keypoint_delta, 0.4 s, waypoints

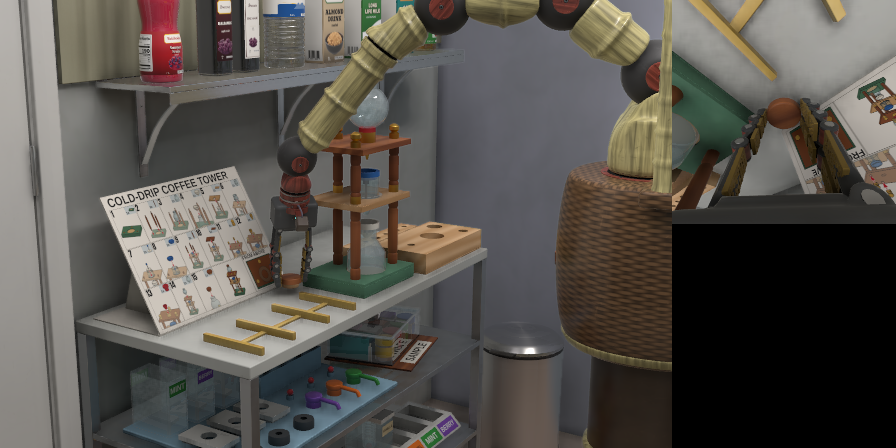R -101 614 2063, -7 96 25, -96 0 -28, 47. Base. Camera 657, 0 24 97, 100 0 0

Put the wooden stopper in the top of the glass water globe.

R507408495492500496511500502 B499499500
